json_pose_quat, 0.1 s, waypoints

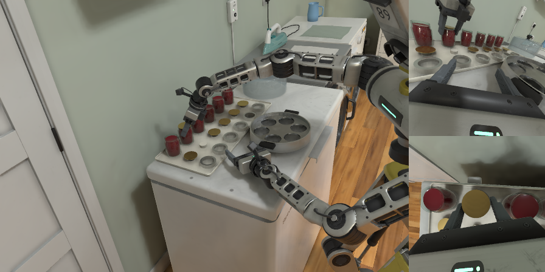R 675 -408 918, 44 -13 -89, -29 -96 0, 59. L 477 -261 897, 37 -93 -9, -93 -37 0, 90. Base. Camera 566 759 1619, 3 -84 -54, -99 3 -10
{"right": {"position": [0.675, -0.408, 0.918], "rotation": [0.033, 0.961, -0.141, 0.236], "gripper": 0.059}, "left": {"position": [0.477, -0.261, 0.897], "rotation": [0.379, 0.610, -0.415, 0.559], "gripper": 0.090}, "base": [0.000, 0.000, 0.000]}

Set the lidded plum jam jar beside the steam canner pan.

{"right": {"position": [0.595, -0.349, 0.994], "rotation": [0.017, 0.968, -0.066, 0.242], "gripper": 0.048}, "left": {"position": [0.477, -0.262, 0.897], "rotation": [0.380, 0.609, -0.415, 0.559]}}
